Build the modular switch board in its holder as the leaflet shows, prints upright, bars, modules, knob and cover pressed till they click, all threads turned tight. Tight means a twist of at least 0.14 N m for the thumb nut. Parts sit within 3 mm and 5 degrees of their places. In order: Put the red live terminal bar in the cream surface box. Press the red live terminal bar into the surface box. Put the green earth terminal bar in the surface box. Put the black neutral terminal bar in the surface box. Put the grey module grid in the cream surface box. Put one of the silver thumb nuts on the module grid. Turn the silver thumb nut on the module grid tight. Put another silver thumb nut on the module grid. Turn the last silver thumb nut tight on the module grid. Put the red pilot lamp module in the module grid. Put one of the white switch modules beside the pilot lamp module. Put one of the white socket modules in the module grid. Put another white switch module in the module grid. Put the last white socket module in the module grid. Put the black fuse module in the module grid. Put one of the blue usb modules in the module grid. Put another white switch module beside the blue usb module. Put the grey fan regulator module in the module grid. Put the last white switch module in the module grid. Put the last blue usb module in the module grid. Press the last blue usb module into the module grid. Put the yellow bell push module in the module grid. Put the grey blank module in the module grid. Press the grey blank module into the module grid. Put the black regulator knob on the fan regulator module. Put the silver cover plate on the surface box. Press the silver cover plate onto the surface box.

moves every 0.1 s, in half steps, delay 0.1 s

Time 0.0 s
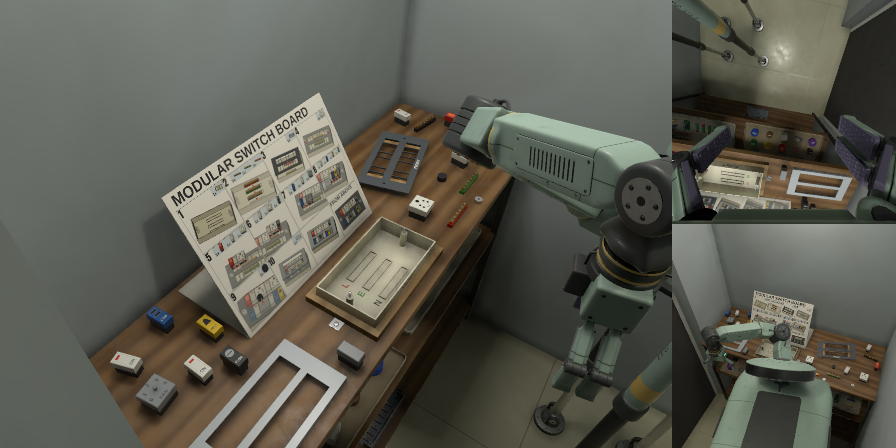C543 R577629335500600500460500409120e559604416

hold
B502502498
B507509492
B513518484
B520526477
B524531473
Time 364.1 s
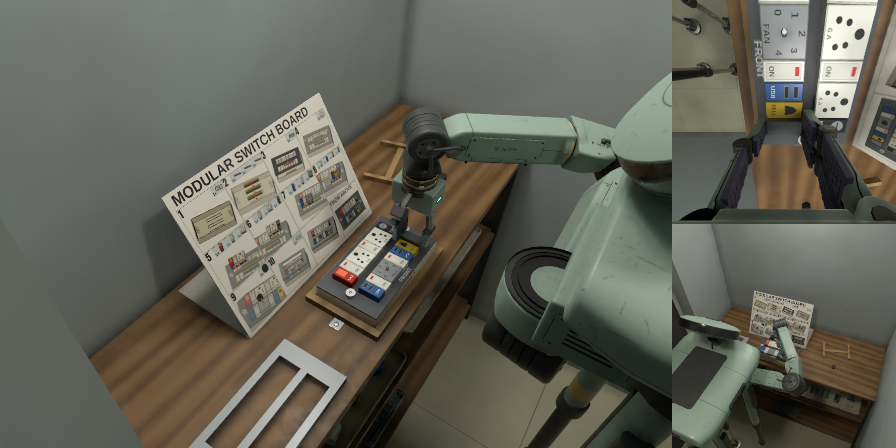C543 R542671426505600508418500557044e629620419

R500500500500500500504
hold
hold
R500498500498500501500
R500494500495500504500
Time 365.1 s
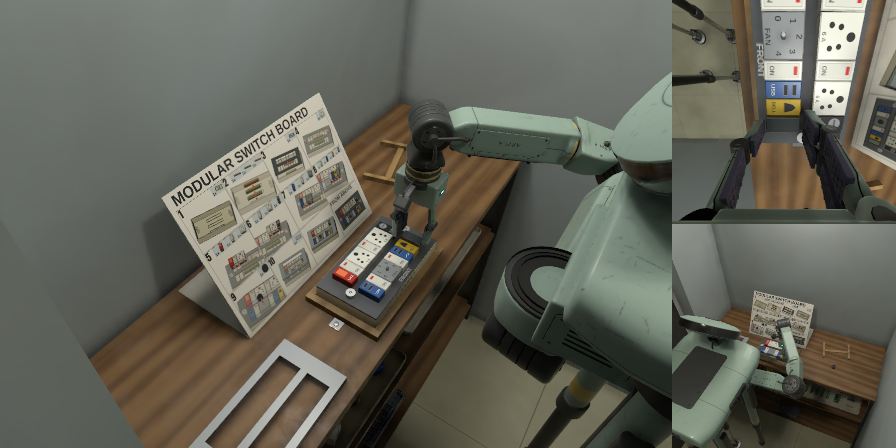C543 R542668427500600500418500557048e631623419

R500498500
R500498500500500500476
hold
hold
hold
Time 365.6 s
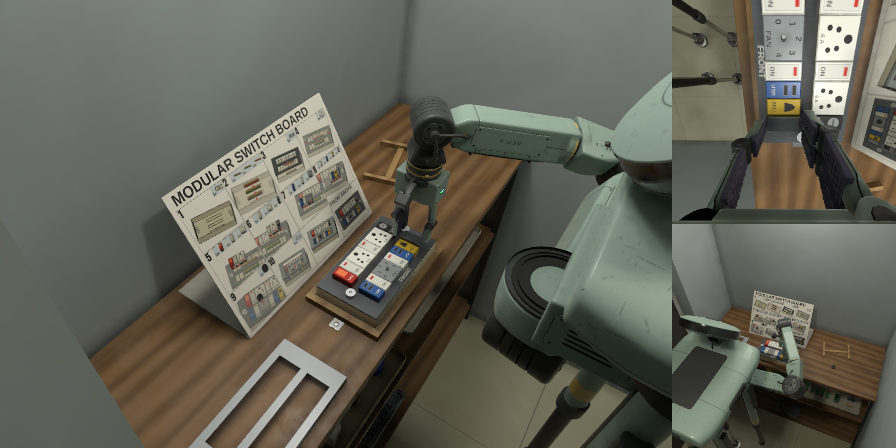C543 R542668427500600500418500557043e630623419

hold
hold
R500502500
R500510500
R500516500
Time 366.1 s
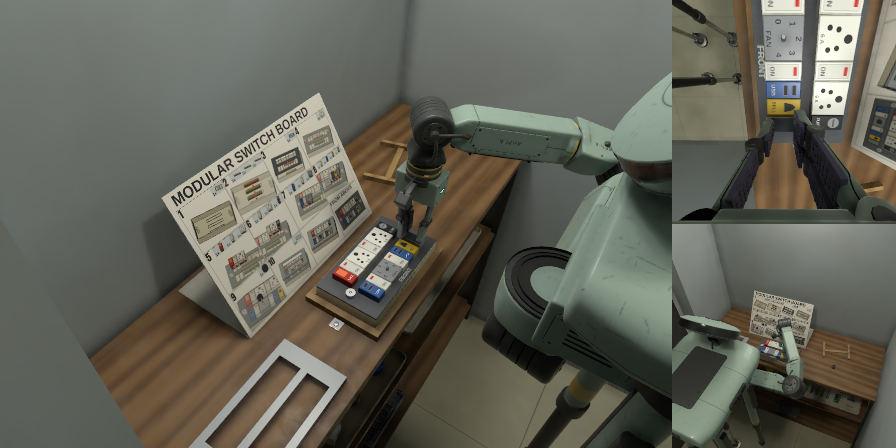C543 R542668427500600500418500557024e630623419

R500520500
R500522500
R500520500
hold
hold
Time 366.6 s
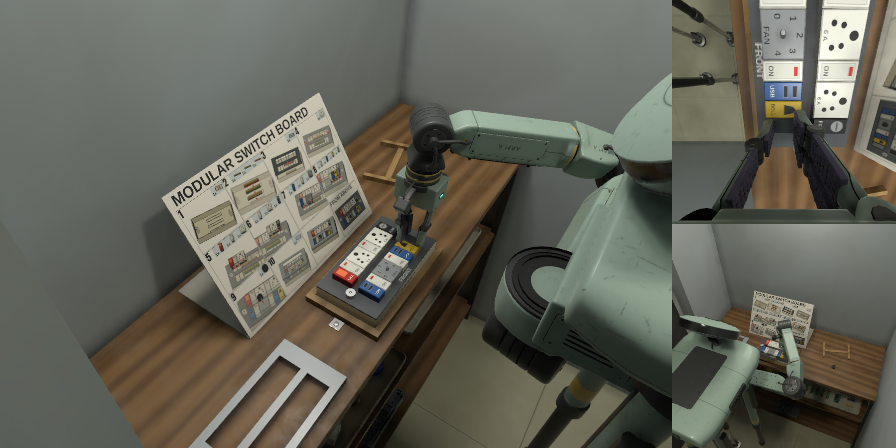C543 R542671427500600500418500557024e631625419

R500504500500500500508
R500494500
R502482506
R510470518
R522478547e508488488
R532492578e516478479
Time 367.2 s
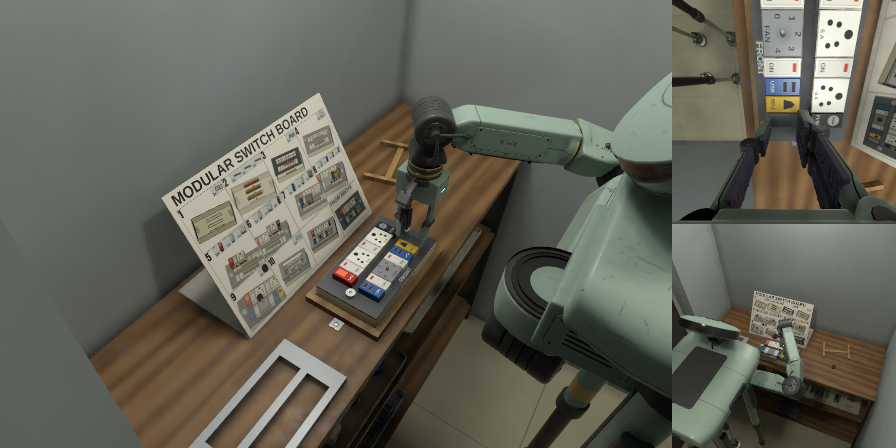C543 R543667429499600500418499557032e632623417

R541498597e514482480
R545498601
R545500601502502499503
R545502601
R546502603
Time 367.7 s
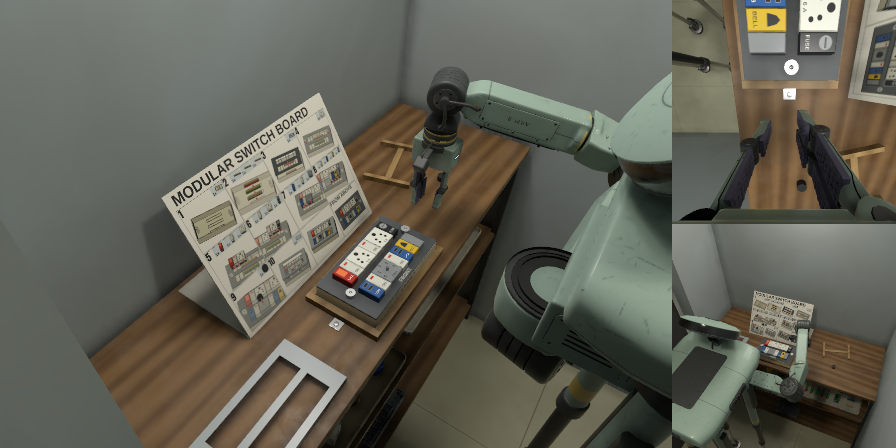C543 R555666456500600499418500558033e634623416

R545500601
R545500604
R543502603
R542504598
R537506587
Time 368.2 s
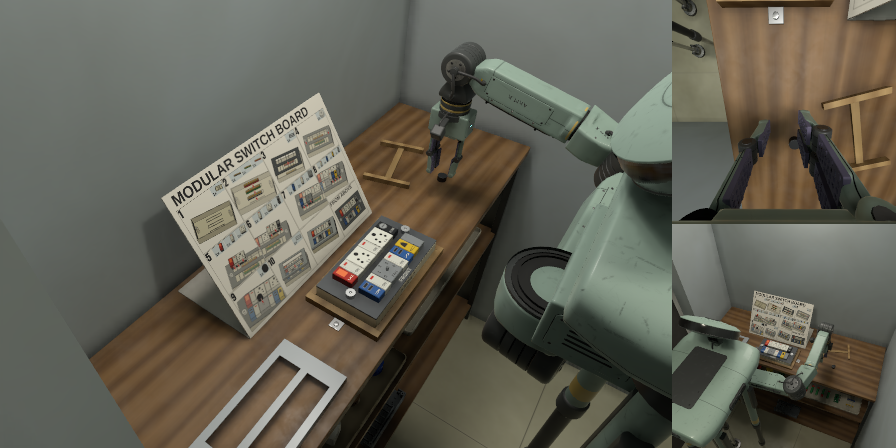C543 R567667483500600499418500558035e628626421

R524518559
R510528531
R503522510
hold
hold
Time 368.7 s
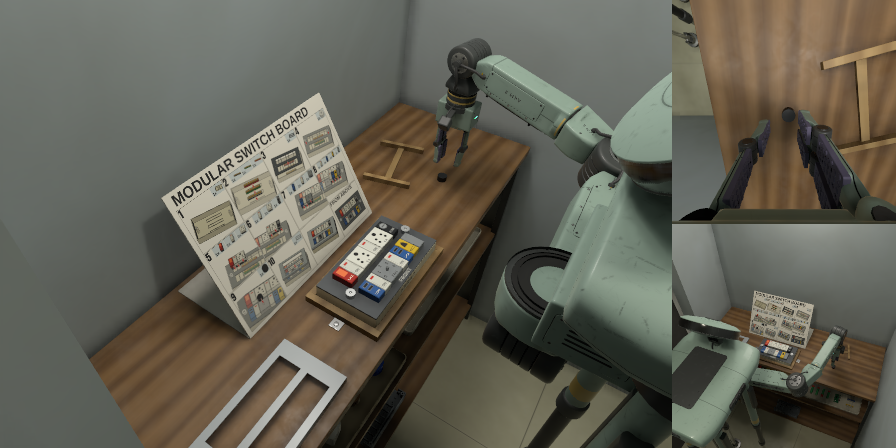C543 R572671494500600500418500558035e626628424

hold
R495512507
R491528511
R494548508
R497556503
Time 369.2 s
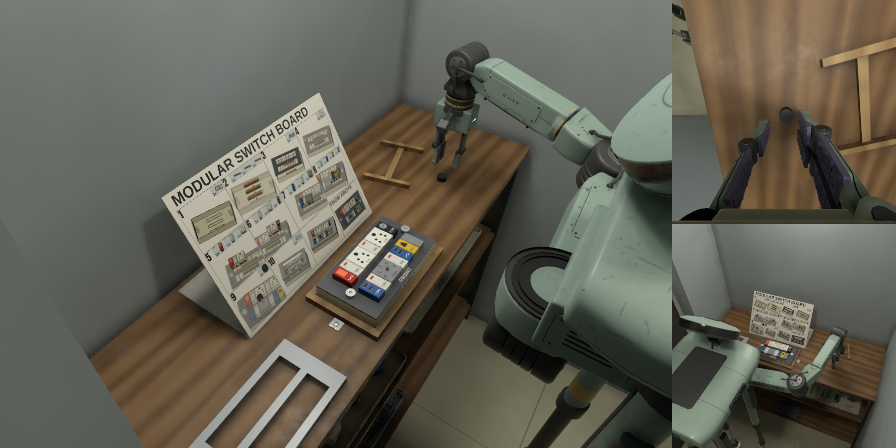C543 R571675495500600500418500558035e625631425

R500548500
R500538500
R500520500
hold
hold
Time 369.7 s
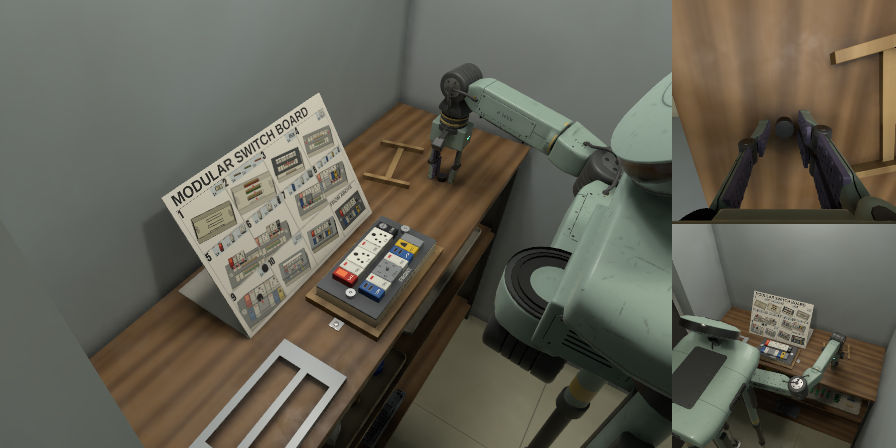C543 R571685495500600500418500558035e626635425

R500500500500500500477
hold
hold
hold
hold
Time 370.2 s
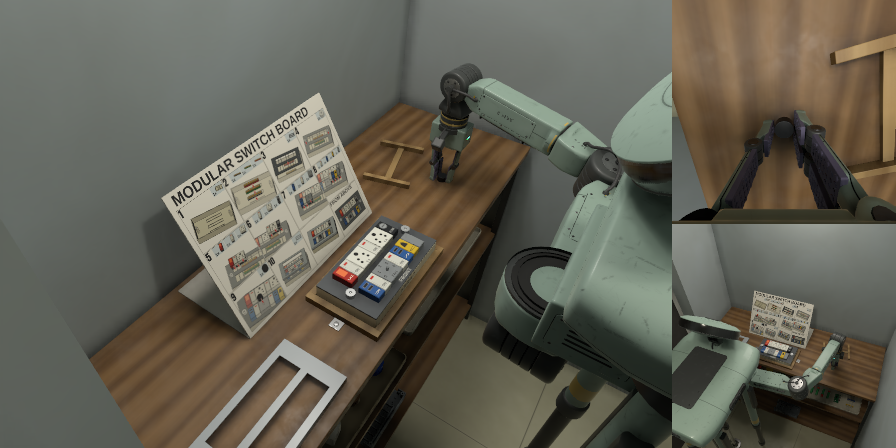C543 R571685495500600500418500558023e626635425

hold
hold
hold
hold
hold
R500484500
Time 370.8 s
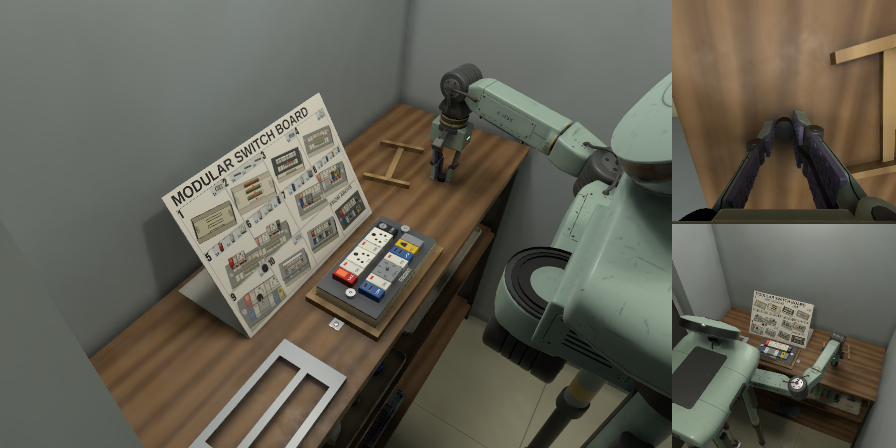C543 R571685495500600500418500558022e626635425

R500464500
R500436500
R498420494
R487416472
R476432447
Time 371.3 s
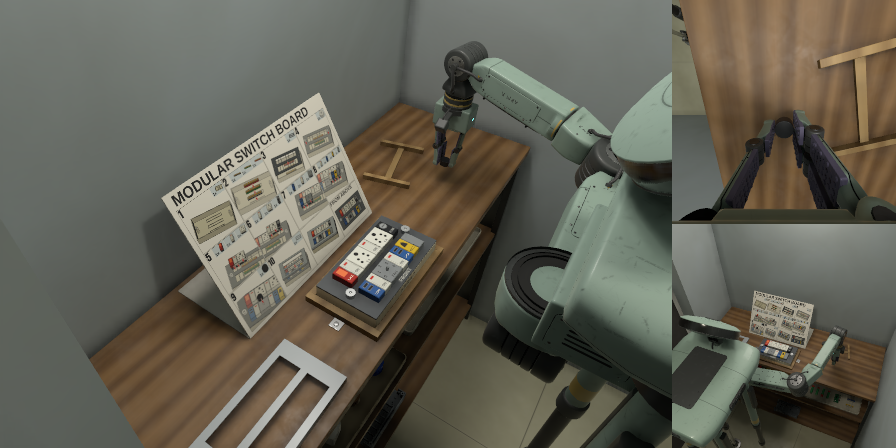C543 R570670494500600501418500558023e625628425

R466460427
R458486412
R455498407
R456500406
R453502403
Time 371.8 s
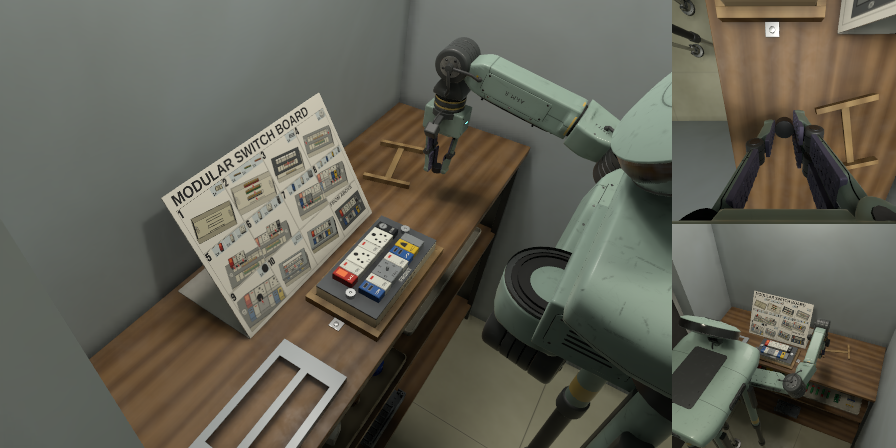C543 R558663470501600501418500558022e630622419

R453502403
R453502403
R455500404
R455500404
R452500404e489478502
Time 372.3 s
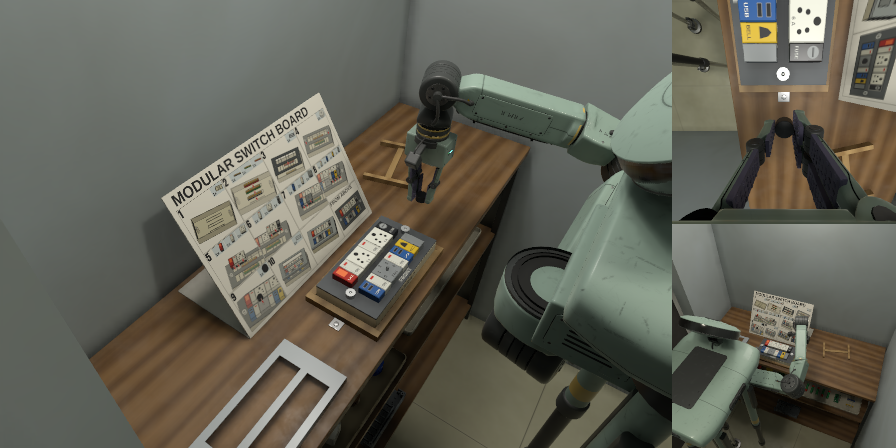C543 R546663444501600501418500558022e630619417

R453502406e483476504
R455502407e478478508
R453502403e472474511
R453500403
R457500410
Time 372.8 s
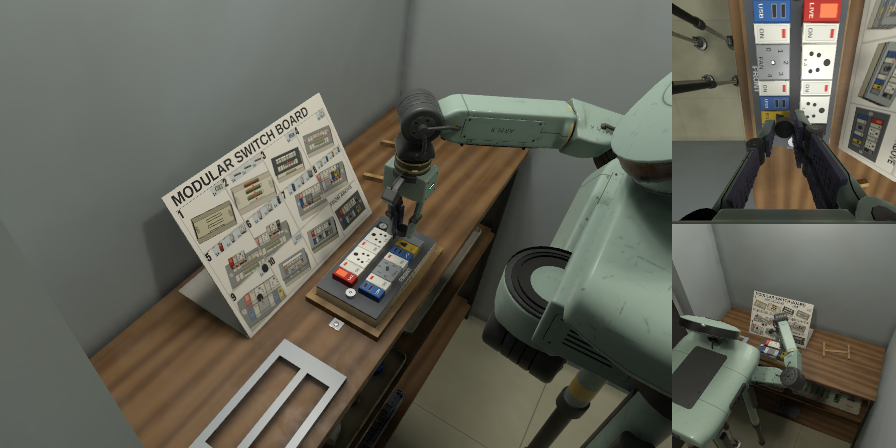C543 R535663421501600501418500558022e625613418

R459504419e453506535
R472514443e462522535
R485524471
R497518490
hold
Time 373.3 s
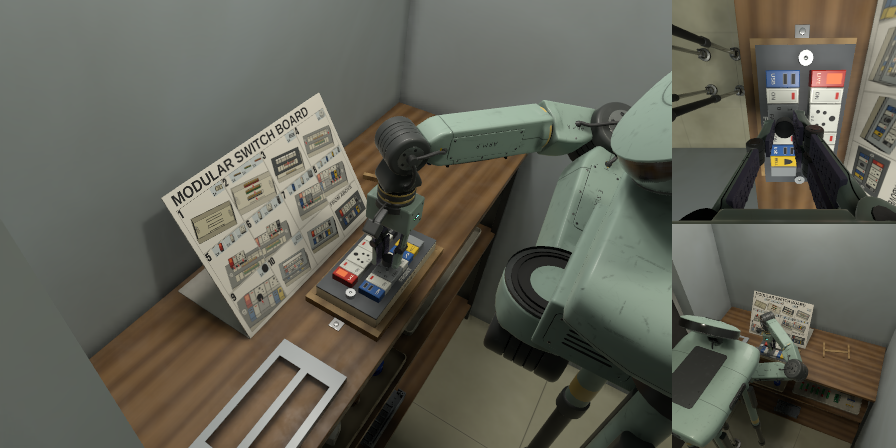C543 R528666406500600500418500558022e615612425

hold
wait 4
R500506500
R500512500
R500514500
R500512500
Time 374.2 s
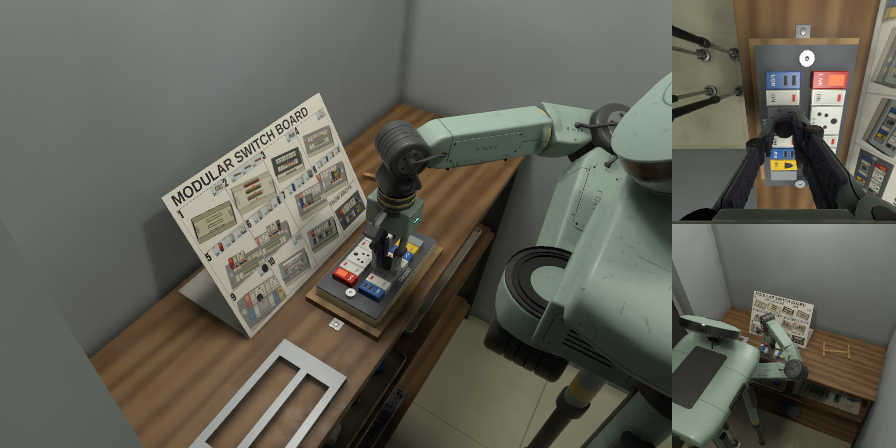C543 R528668406500600500418500558022e616613425

R500510500
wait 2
R498500501
R498494501
R500492500
hold
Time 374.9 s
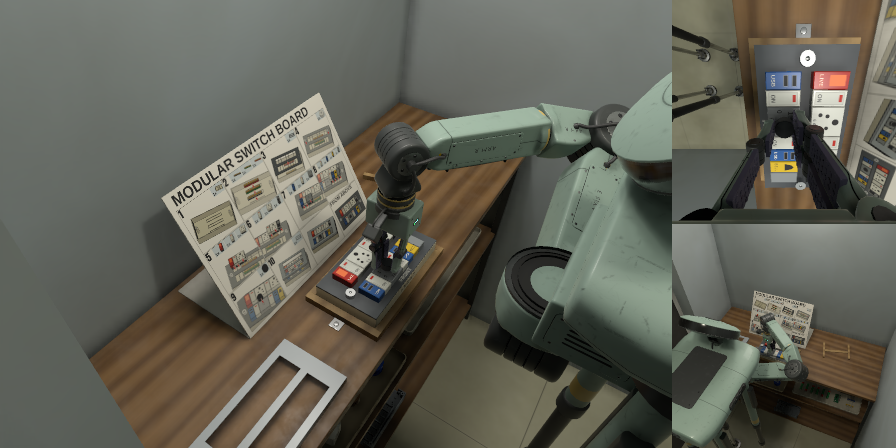C543 R528668406500600500418500558022e616613425

hold
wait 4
R500504500
R500508500
R500510500
R500510500
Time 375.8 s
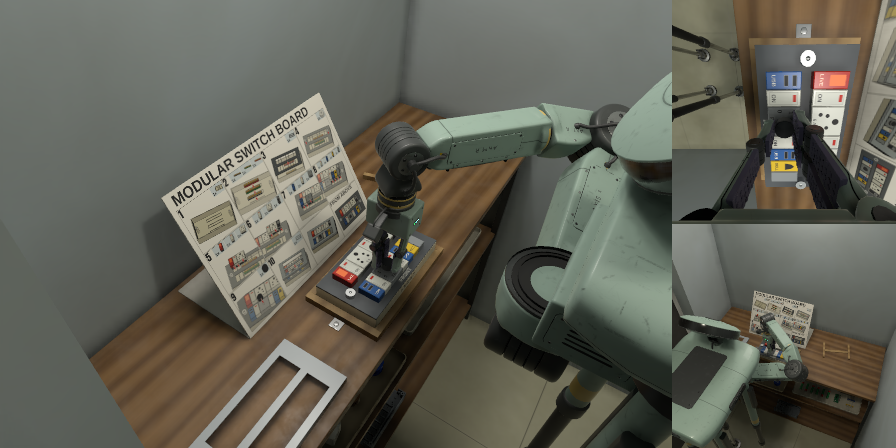C543 R528668406500600500418500558022e616613425

hold
hold
hold
R498506501
R498510501
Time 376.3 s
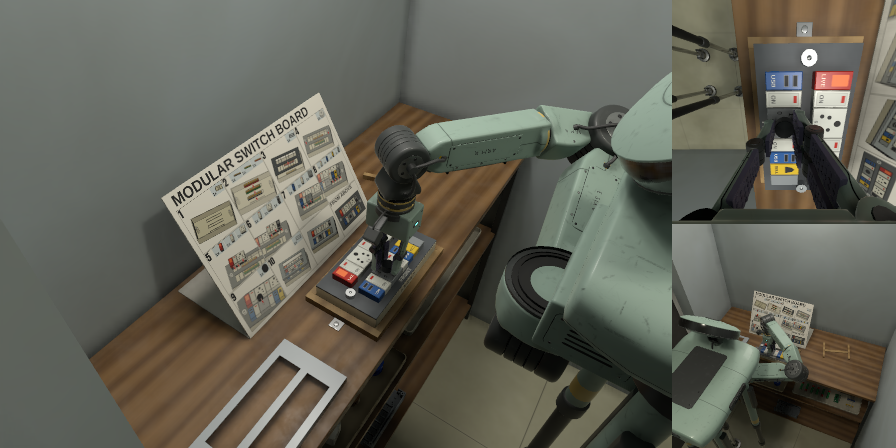C543 R528670406500600500418500558022e616614425

R500512500
R500516500
hold
hold
R498508501500500500510
R498502501
